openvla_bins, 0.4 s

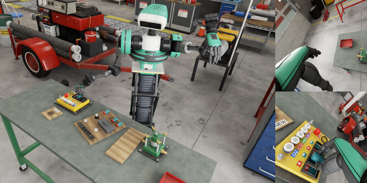R -484 32 1729, -7 83 55, -84 -35 42, 21, tips 14 28 124, 23 64 125, 6 64 125, -10 43 56, -22 42 51. L 404 -198 1187, -7 83 55, -12 -56 82, 96, tips 15 12 123, 21 -106 124, 4 -106 125, -13 -107 122, -28 -104 102. Base. Camera 1103, 7 -83 -55

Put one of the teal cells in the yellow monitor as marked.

128 132 130 126 126 128 16 128 128 128 128 128 128 128 128 128 128 128 128 128 128 128 128 128 128 128 128 128 255 128 128 128 128 128 128 128 128 128 128 128 128 128 128 128 128 128 128
